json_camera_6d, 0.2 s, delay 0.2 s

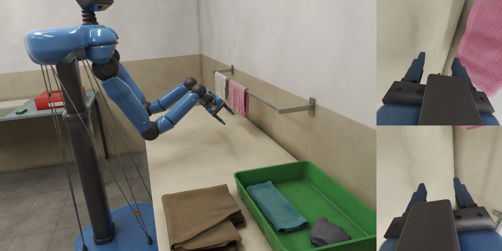R 212 -43 1492, 70 59 39, 67 -73 -10, 60. L 170 -105 1659, 70 59 40, 67 -73 -9, 60. Base. Camera 702, -7 -93 -36
{"right": {"position": [0.212, -0.043, 1.492], "rotation": [-0.231, -0.333, 0.914, 0.672, -0.734, -0.098], "gripper": 0.060}, "left": {"position": [0.170, -0.105, 1.659], "rotation": [-0.235, -0.332, 0.913, 0.674, -0.733, -0.094], "gripper": 0.060}, "base": [0.000, 0.000, 0.000]}

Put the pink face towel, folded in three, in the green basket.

{"right": {"position": [0.213, -0.042, 1.492], "rotation": [-0.231, -0.335, 0.914, 0.673, -0.733, -0.099], "gripper": 0.060}, "left": {"position": [0.171, -0.105, 1.658], "rotation": [-0.235, -0.334, 0.913, 0.674, -0.732, -0.095], "gripper": 0.060}, "base": [0.000, 0.064, 0.001]}
